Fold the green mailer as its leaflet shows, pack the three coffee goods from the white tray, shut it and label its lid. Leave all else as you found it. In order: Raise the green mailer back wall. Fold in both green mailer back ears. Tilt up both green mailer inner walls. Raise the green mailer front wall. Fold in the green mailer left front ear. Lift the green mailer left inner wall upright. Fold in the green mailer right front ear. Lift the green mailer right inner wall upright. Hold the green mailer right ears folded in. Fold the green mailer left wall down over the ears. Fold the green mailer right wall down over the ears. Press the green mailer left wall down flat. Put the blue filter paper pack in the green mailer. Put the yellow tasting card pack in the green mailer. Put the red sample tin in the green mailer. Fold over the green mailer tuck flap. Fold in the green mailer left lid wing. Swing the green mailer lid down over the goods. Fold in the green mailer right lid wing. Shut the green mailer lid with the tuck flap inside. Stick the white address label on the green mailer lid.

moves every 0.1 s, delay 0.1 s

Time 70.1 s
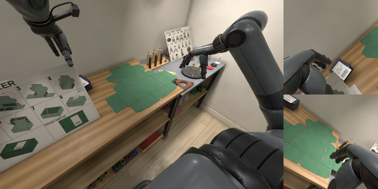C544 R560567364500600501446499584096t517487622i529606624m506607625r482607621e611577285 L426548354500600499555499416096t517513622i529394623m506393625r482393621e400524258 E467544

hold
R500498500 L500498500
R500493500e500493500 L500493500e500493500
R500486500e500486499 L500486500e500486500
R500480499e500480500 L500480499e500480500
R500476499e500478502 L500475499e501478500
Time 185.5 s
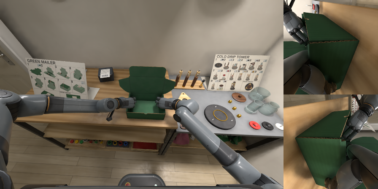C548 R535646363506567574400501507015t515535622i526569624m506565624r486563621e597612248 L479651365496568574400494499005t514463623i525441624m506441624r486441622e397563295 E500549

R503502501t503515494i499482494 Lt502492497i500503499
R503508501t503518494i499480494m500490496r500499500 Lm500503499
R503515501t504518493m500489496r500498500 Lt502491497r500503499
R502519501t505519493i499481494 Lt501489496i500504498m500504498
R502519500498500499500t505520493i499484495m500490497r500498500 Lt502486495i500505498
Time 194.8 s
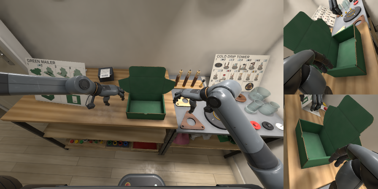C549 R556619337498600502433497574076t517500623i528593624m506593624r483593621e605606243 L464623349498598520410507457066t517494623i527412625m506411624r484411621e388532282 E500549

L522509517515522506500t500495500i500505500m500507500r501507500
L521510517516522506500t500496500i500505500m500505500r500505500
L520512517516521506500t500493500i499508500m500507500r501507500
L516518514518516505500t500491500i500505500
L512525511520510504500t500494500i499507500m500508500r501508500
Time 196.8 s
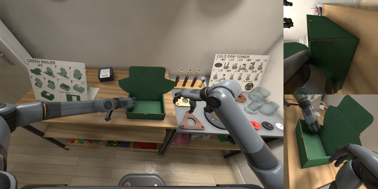C548 R556619338498600502433497574076t517500623i528593624m506593624r483593621e605606243 L478650365500567574400498502005t517463622i525442624m506440624r486440621e394569289 E500549

Lt502484494i499511496m500504499r500505498
L499504500t502486495i499509496m500503499r500505498
L499508500t502489496i499508497m500502499
L499512500t501492497i500506498m500501499r500503499
L499515499t501494498i500504499m500499500r500502499
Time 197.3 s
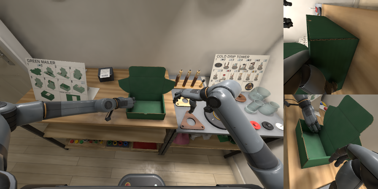C548 R556619338498600503433497574076t517500623i528593624m506593624r483593621e605606243 L478650365500567574400498502005t517464622i524443624m506442623r486442622e394570289 E500549

L498517499m500500501r500503499
L498518500t502492498i500505499m500501500
L498518500
Lt502492498
Lt502493498i500504498m500499500
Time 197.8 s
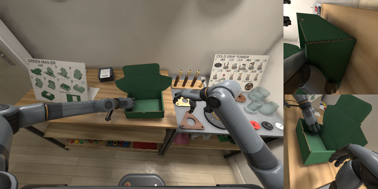C548 R556619338498600503433497574076t517500623i528593624m506593624r483593621e605606244 L478652366500569572400498501006t516465623i524442624m506442623r487444621e394572289 E500549

Lt501495499i500503499
Lt501496499
Lt502494499i500504499
Lt502493498
L501514499t502494498
L501517498t501495499
L500520498i500503499
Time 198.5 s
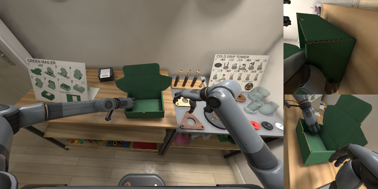C548 R556619338498600503433497574076t517500623i528593624m506593624r483593621e605606244 L478652366500569572400498501007t516465623i524442624m506441624r487445621e394573289 E500549

L500520498i500504499
Li500503499
Lt501496499
Lt501497499i500502499m500499500
Lt501498499
hold
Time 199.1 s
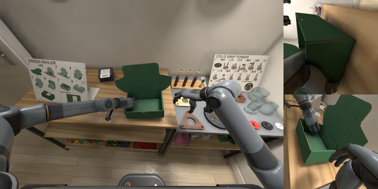C548 R556619338498600503433497574076t517500623i528593624m506593624r483593621e605606244 L477653366500570571400498501008t516465623i525442624m506441624r487445621e394573289 E500549

L501519499t501495499i500504499m500501500
Lt502490497i499506498m500502500
L501520499t502487496i499508497m500503499r500502499
Lt502489496
Lt502490497i499507498m500501500r500501500
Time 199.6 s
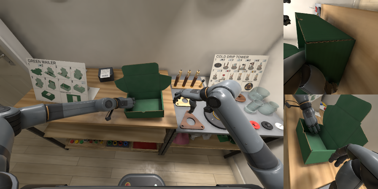C548 R556619338498600503433497574076t517500623i528593624m506593624r483593621e605606244 L477653366500571571400498501006t516465623i525442624m506442624r487445621e394574289 E500549

Lt502491497i499506498
Lt502492498
Lt502493498i500505498m500499500
Lt501494499
L501519499t501495499i500504499
L501515499t501494498
L501511499
L502507499t501495499
L502505499
L501502499t501494498i500505498
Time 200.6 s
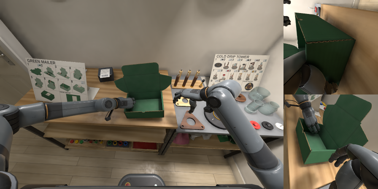C548 R556619338498600502433497574076t517500623i528593624m506593624r483593621e605606243 L478653365499570571400498502007t517465623i525441624m506441624r487445621e394571289 E500549

L500501499t500496499i500503499
L501499499t500499500i500501500r500501500e499501498
L501498499t499500500i500499500r500499500e499499499
L501497499e499499499
L501497499e499499499
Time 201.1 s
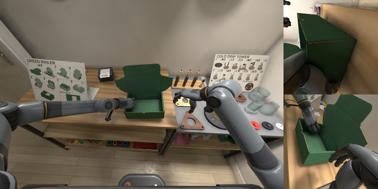C548 R556619338498600502433497574076t517500623i528593624m506593624r483593621e605606243 L478652365499568573400497501009t517467623i525441624m506441624r487444621e394569289 E500549

Lt500500499i500498500m500499500r500499500e499501498
L500499499t500501499i500498500m500498500r500499499
hold
Lt500502500i500497500m500497500r500497499
Lm500497500r500498500
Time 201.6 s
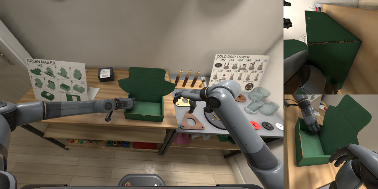C548 R556619338498600502433497574076t517500623i528593624m506593624r483593621e605606243 L478651364500567574400498502012t517468623i525439624m506439624r486442621e394569289 E500549

L500499500t500504500i500495500m500496500r500495501
Lt500504501i500495501m500496501r499492501
L500495499499500500500t500504501i500495501m500495501r499492500
L500484497497501499500t500504501i500496500m500496501r499494500
L499472496493501499500t500503500i500497500m500496500r500496500
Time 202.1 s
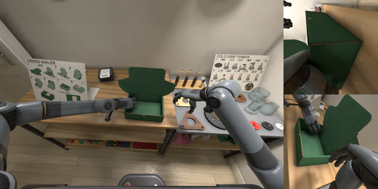C548 R556619338498600502433497574076t517500623i528593624m506593624r483593621e605606243 L478649364500568574400498502024t516473624i525432625m506433624r486432621e393566289 E500549

L499463494487501500500t500505500i500495500m500495500r500495500
L498458494482500499500t500503500i500498500m500498500r500498500
L495462492479496498500t500507500i501494500m500493500r499494500e498463499
L490470489478491496500t500503500i500498500m500498500r500498500e495469494
L484480486480484494500t500507500i501493500m500493500r499493500
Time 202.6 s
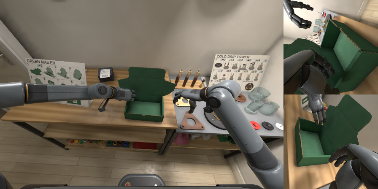C548 R556619338498600502433497574076t517500623i528593624m506593624r483593621e605606243 L476630360501586552400501499037t516480624i526427625m506426625r485426621e391545289 E500549

L479487483483479494500t500502500i500498500m500498500r500498500
L478490481485478494500t500507500i501493500m500493500r499493500
L478490481485478494500t500502500i500498500m500498500r500498500
L478491482485478494500t500507500i501493500m500493500r499493500
L478491482485477494500t500502500i500498500m500498500r500498500
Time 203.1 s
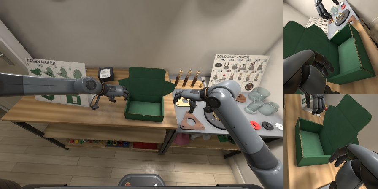C548 R556620338498600502433497574076t517500623i528593624m506593624r483593621e605606243 L465624349497597523409507460049t516486624i527420625m506420625r484420621e387530281 E500549

L478491482485477494500t500507500i501493500m500493500r499493500
L480492484486481494500t500511500i501490500m500490500r499490500
L489496491492489497500
Lm500494500
hold
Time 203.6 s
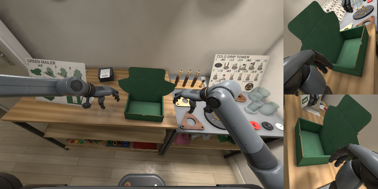C548 R556619338498600502433497574076t517500623i528593624m506593624r483593621e605606243 L456620341502600502427503432073t516498624i528408625m506408625r483408621e386523274 E500549

hold
R492499500500497501500t500498500i500503500m500503500r500503500 L489481502500498500500t501503500i500497500m500497500r500497500e491502482
R483498500501493502500i500502500m500502500r500502500 L477463505500496500500t501503500e484504466
R479497499502491502500t500495500i500505500m500505500r500505500 L471455506500494500500t500505500i501495500m500495500r500495500e485504463
R480497500503492502500t500498500i500501500m500502500r500502500 L471455506500494500500t500503500i500497500m500497500r500497500e489503468
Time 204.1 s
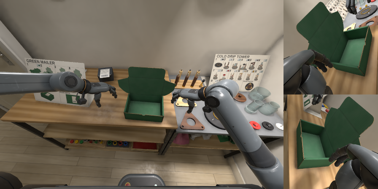C548 R551619338496600503428495569080t516498623i528595624m506595624r483595621e604606245 L450610343502600502429503429080t517502624i528405625m506405625r483405621e381524263 E500549

R481499501502492503500t500495500i501506500m500506500r499506500 L472456507499494500500t500505500i501495500m500495500r499494500
R481499501502492503500t500498500i500502500m500502500r500502500 L473456507499494500500t500503500i500497500m500497500r500497500
R481499501502492503500t501494499i500503500m500506500r499506500 L473456508500494500500t500505499i501495499m500494500r499494500
R481498500502492503500t501498500i500501500m500502500r500502500 L473456507500495501500t500502500i500498500m500497500r500497500
R480498500502491503500t500494498i501506499m500507500r499507500 L473456506500495501500t500505499i501495499m500494500r499494500
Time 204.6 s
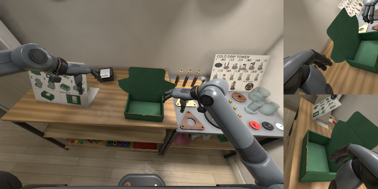C548 R540618338491599506419489558092t517492623i528600624m506602624r482602621e602608249 L435586346502600502438503422094t517508623i529398625m506398625r482397621e378525250 E500549

R482499500502492502500t500496499 L475459506500495500500
R489499501501495501500m500504500 L484475504499496500500
Ri500501500 L495492502
L500499501
hold
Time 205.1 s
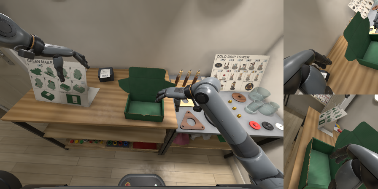C548 R534618338488599507414487549096t517487622i529606623m506607625r482608621e601608252 L426573348502600502443502418096t516512622i529396624m506393625r482393621e378525248 E500549

hold
hold
R500500499 L500500499
R500500499
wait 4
E512498
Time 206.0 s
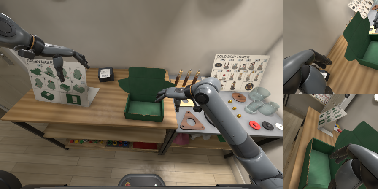C548 R534618338488599507414486549096t517487622i529606623m506607625r482608621e601608252 L426573348502600502443502418096t516512622i529396624m506393625r482393621e378525248 E500549

E539495
E571490
E593487
E595487
E575490
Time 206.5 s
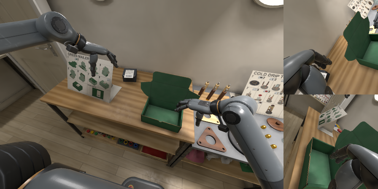C546 R568619320491599510436486576096t517487622i529606623m506607625r482608621e602609216 L470574366502600501418502442096t516512622i529396624m506393625r482393621e390526288 E520546

hold
hold
hold
hold
hold
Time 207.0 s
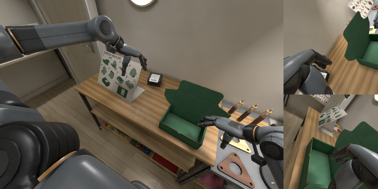C545 R581619308493599512448486584096t517487622i529606623m506607625r482608621e599609201 L491574369502600501411502455096t516512622i529396624m506393625r482393621e400526304 E529545

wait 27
B500500503
B500500509
B500500517
B500500524
L498500500 B500500531
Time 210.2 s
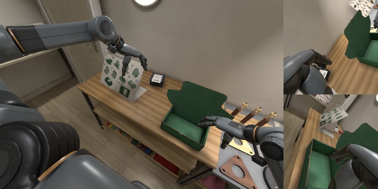C545 R581619308493599512448486584096t517487622i529606623m506607625r482608621e598609201 L491574369502600501411502455096t516512622i529396624m506393625r482393621e400526304 E529545

B500500538
R499499500 B500500544
B500500550
R499500500 B500500555
L499500499 B500500561
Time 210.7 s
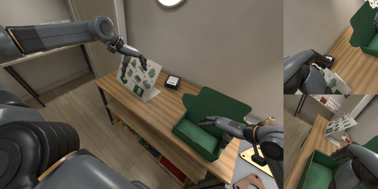C545 R581619308493599512448486584096t517487622i529606623m506607625r482608621e598609198 L491574369502600501411502455096t516512622i529396624m506393625r482393621e402526306 E529545

B500500566
L499499500 B500500571
B500500574
R500500501 B500500578
B500500581
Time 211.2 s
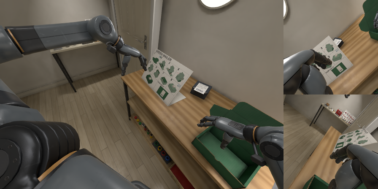C545 R581619308493599511448486584096t517487622i529606623m506607625r482608621e598609198 L491574369502600501411502455096t516512622i529396624m506393625r482393621e402526306 E529545

R499499500 L499500499 B500500583
B500500584
B500500585
B500500586
B500500586
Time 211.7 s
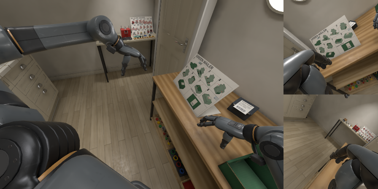C545 R580619308493599511448487584096t517487622i529606623m506607625r482608621e598609197 L490574369502600501411502455096t516512622i529396624m506393625r482393621e403526306 E529545

B500500585
B500500583
B500500580
B500500577
B500500574
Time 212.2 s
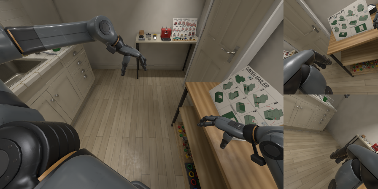C545 R580619308493599511448487584096t517487622i529606623m506607625r482608621e599609201 L490574369502600501411502455096t516512622i529396624m506393625r482393621e400526303 E529545

B500500570
L501500500 B500500566
B500500561
R501500499 B500500555
B500500548
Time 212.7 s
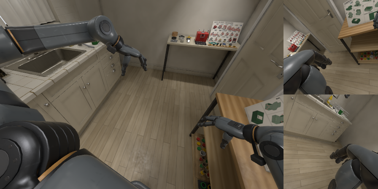C545 R581619308493599511448487584096t517487622i529606623m506607625r482608621e599609201 L491574369502600501411502455096t516512622i529396624m506393625r482393621e400526304 E529545

B500500542
B500500536
L501500500 B500500530
B500500522
R501500499 B500500515
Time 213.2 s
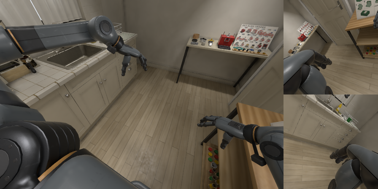C545 R581619308493599511448487584096t517487622i529606623m506607625r482608621e599609201 L491574369502600501411502455096t516512622i529396624m506393625r482393621e400526304 E529545

L502499499 B500500508
B501500502
B506500500
B513500499
B521500499
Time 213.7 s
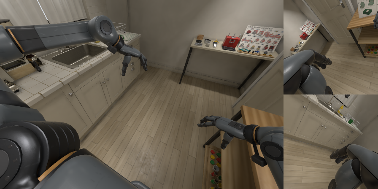C544 R581618308493599512448486584096t517487622i529606623m506607625r482608621e599609201 L491573369502600501411503455096t516512622i529396624m506393625r482393621e401526305 E529545

B528500499
B535500500
R501501501 L501501502 B541500500
B547500500
B552500499
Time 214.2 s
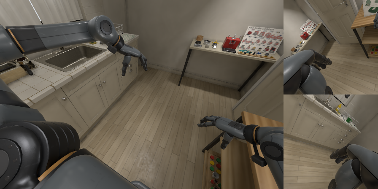C544 R581619308493599512448486584096t517487622i529606623m506607625r482608621e599609201 L491574369502600501411503455096t516512622i529396624m506393625r482393621e400526305 E529545

B557500499
B561500500
B565500500
B568500500
B570500500
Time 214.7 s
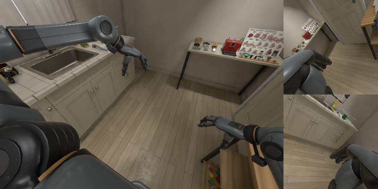C545 R581619308493599512448486584096t517487622i529606623m506607625r482608621e599609201 L491574369502600501411502455096t516512622i529396624m506393625r482393621e400526304 E529545

B571500500
B572500500
B573500499
B572500499
B571500500
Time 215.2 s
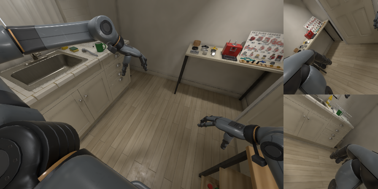C545 R581619308493599512448486584096t517487622i529606623m506607625r482608621e599609200 L491574369502600501411502455096t516512622i529396624m506393625r482393621e400526304 E529545

B568500500
B565500500
B562500500
B558500500
B553500500
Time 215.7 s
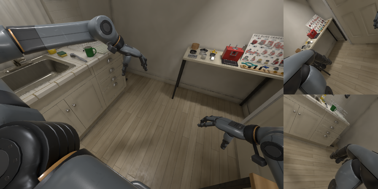C545 R581619308493599511448487584096t517487622i529606623m506607625r482608621e598609200 L491574369502600501411502455096t516512622i529396624m506393625r482393621e400526304 E529545

B548500500
B542500500
B536500500
B530500500
B523500500
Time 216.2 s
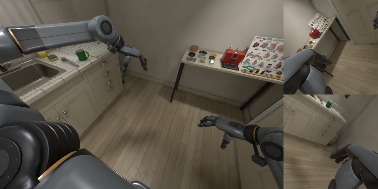C545 R581619308493599511448487584096t517487622i529606623m506607625r482608621e598609200 L491574369502600501411502455096t516512622i529396624m506393625r482393621e400526304 E529545

B515500500
B508500500
B502500498
B500500494
B500500487
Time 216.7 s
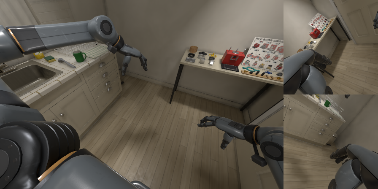C545 R581619308493599512448486584096t517487622i529606623m506607625r482608621e599609201 L491574369502600501411502455096t516512622i529396624m506393625r482393621e400526304 E529545

B501500479
R502501501 L502501501 B501500472
B502500465
R501500499 B502500459
L501499499 B502500454
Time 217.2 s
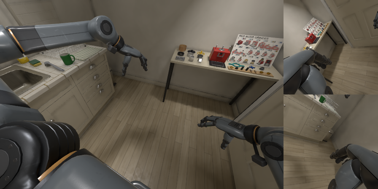C545 R581619308493599512448487584096t517487622i529606623m506607625r482608621e599609200 L491574369502600501411502455096t516512622i529396624m506393625r482393621e400526304 E529545

B502500449
B503500443
B503500438
R501500499 L501500500500501500500 B504500433
B504500429
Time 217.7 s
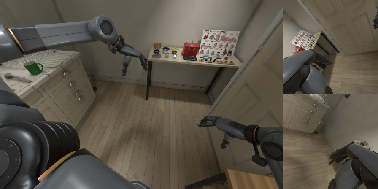C545 R581619308493599512448486584096t517487622i529606623m506607625r482608621e599609200 L492574369502600501410502456096t516512622i529396624m506393625r482393621e401526304 E529545

B504500425
R500500500500501500500 B504500422
B504500419
B504500417
L501500500 B504500415
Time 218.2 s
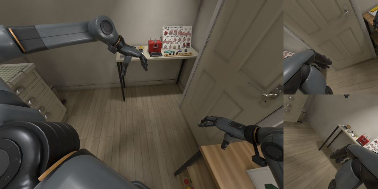C545 R581619308493599512449487585096t517487622i529606623m506607625r482608621e599609200 L492574369502600501410502456096t516512622i529396624m506393625r482393621e401526304 E529545

B504500414
B504500414
R500500499 B505500414
B505500414
B504500415
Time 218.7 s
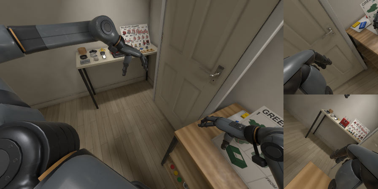C545 R581619308493599512449486585096t517487622i529606623m506607625r482608621e599609200 L492574369502600501410502456096t516512622i529396624m506393625r482393621e401526304 E529545

B504500417
B504500420
B504500423
B504500427
B504500431
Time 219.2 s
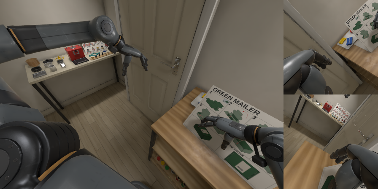C545 R581619308493599512449486585096t517487622i529606623m506607625r482608621e598609200 L492574369502600501410502456096t516512622i529396624m506393625r482393621e401526304 E529545

B504500435
L499499499 B503500440
B503500445
B503500451
L499500500 B502500457
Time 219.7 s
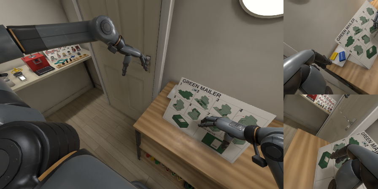C545 R581619308493599512449486585096t517487622i529606623m506607625r482608621e598609200 L492574369502600501410502456096t516512622i529396624m506393625r482393621e400526304 E529545

R499500501 B502500464
B502500471
B501500477
L499500500 B501500483
R499499500500499500500 L498500499 B501500490
